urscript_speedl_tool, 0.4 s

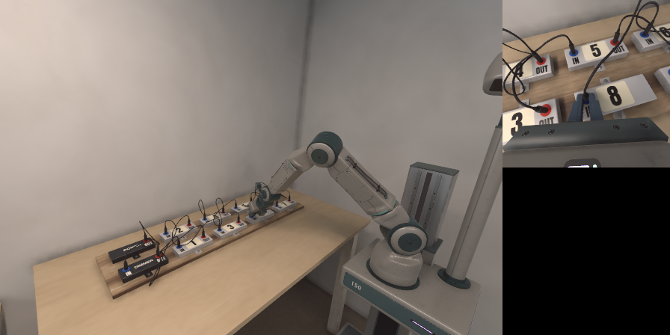R 32 586 1093, -33 76 55, 85 0 52, 11. Base. Camera 646, 1 30 96, 100 -4 0

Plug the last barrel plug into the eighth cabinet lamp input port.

speedl(in_tool([0.000, 0.000, 0.000, 0.00, 0.00, 0.00]), a=5)
rq_move(196)
set_base([0.000, 0.000, 0.000])
